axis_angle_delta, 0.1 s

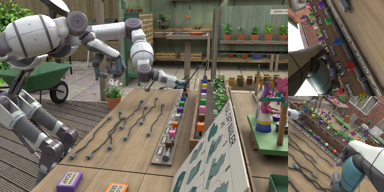R 642 -420 236, 0 -1 -100, 99 17 0, 10, tips 24 37 133, 26 80 135, 9 55 93. L 921 93 95, 79 58 -21, -59 80 0, 0, tips 24 -46 134, 28 -67 136, 9 -54 93. Base. Camera 1034 -1515 499, -21 94 -28, 98 22 -1

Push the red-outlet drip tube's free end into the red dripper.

right position: 0.0 0.0 0.0; gripper: 1.0; thumb: 0.0 -0.1 0.0; index: 0.0 0.0 0.0; middle: 0.0 0.0 0.0
left position: 0.0 0.0 0.0; gripper: 0.0; thumb: 0.4 -2.4 -1.5; index: 0.5 2.3 -1.7; middle: 0.0 0.1 -0.4
